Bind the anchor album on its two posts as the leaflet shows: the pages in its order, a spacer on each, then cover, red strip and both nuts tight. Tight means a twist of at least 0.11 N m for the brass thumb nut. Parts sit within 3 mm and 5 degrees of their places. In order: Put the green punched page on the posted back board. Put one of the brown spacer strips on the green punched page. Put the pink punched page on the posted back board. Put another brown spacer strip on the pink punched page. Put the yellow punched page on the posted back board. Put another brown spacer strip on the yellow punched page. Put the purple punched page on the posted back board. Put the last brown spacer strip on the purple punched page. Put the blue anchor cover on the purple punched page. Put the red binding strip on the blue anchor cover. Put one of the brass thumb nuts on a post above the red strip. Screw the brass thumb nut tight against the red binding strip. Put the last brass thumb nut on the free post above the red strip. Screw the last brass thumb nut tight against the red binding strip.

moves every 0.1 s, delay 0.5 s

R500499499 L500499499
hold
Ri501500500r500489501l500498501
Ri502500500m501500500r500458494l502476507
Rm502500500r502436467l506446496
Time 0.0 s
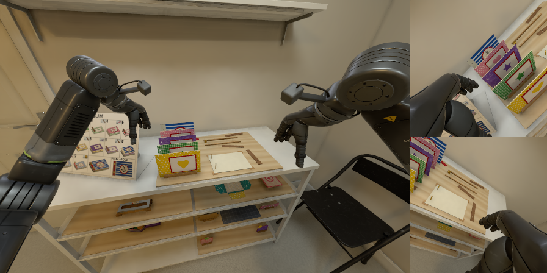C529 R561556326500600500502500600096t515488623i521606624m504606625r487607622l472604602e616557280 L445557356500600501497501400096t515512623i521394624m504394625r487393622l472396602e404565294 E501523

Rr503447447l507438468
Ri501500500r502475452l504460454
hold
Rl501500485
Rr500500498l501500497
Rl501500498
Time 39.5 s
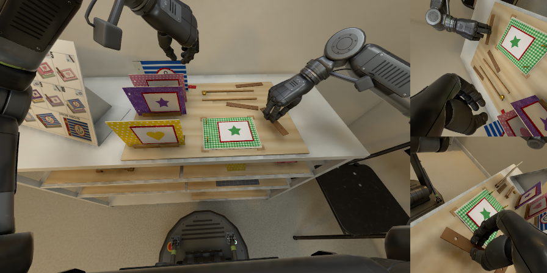C555 R561586328500600500404500471007t515537624i523556625m507560626r490542558l478541553e625549275 L486543340482582554402484493009t515465624i521441626m504441625r488440622l472438609e408537294 E497547

R440500491500510501500e474494524
R439503491501510501500e472494524
R443506490501509501500e470494523
R457510492501507501500e477498517
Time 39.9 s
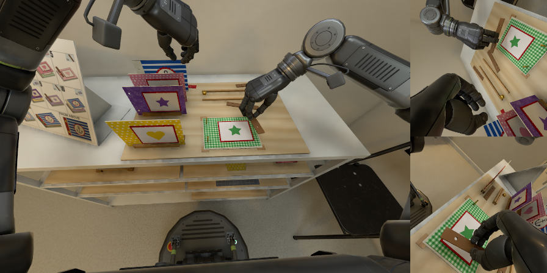C555 R540580326500600501402500482007t515537624i523556625m507560626r490542558l478541553e620546281 L486543340482582554402484493009t515465624i521441626m504441625r488440622l472438609e409537294 E497547

R473512495501504501500e486501510
R489510497
hold
hold
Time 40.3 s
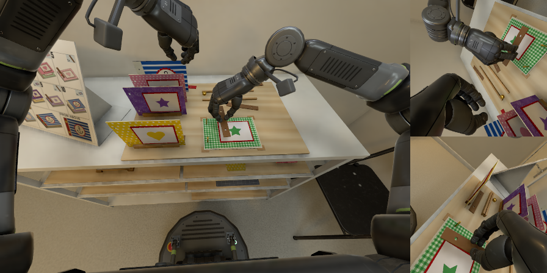C555 R513581322499600501400500498006t515537624i523556625m507560626r490542558l478541553e606542293 L486543340482582554402484493009t515465624i521441626m504441625r488440622l472438609e409537294 E497547

hold
hold
R500498501501501500500
R500497502501502500500
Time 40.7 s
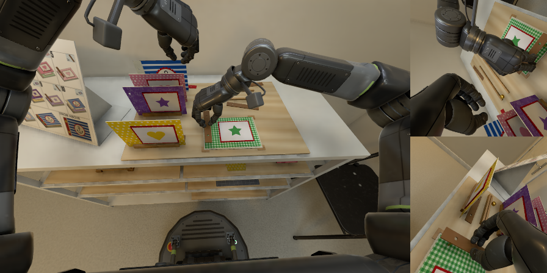C555 R505585321499600501400499501006t515537624i523556625m507560626r490542558l478541553e602542296 L486543340483582554402484493009t515465624i521441626m504441625r488440622l472438609e409537294 E497547

R500498501501502500500
R499501500
R499503499
R499503499
hold
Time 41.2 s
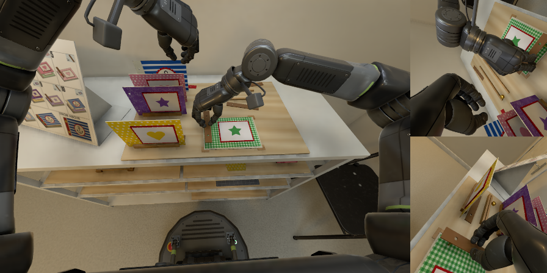C555 R506585322499600502400499502006t515537624i523556625m507560626r490542558l478541553e602542296 L486543340483582554402484493009t515465624i521441626m504441625r488440622l472438609e409537294 E497547

R500500499
hold
hold
hold
